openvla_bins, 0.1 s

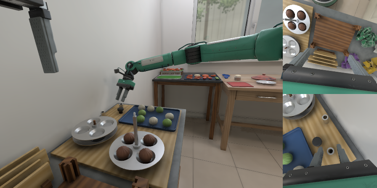R -128 30 797, -33 93 -16, -75 -16 64, 40. L -155 -26 144, 5 95 31, -27 31 -91, 110. Base. Camera 1164, -5 -95 -31

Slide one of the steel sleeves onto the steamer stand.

129 136 130 128 128 128 92 128 128 128 128 128 128 255 128 128 128
